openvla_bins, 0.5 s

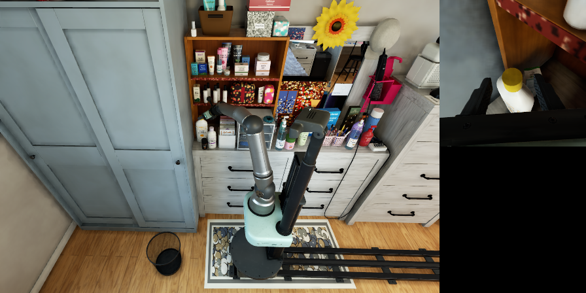R -120 -211 1513, -60 14 78, 64 -50 58, 58. Base. Camera 1961, 0 -76 -65

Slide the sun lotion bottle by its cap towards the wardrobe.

120 130 139 128 128 128 135 128 128 128
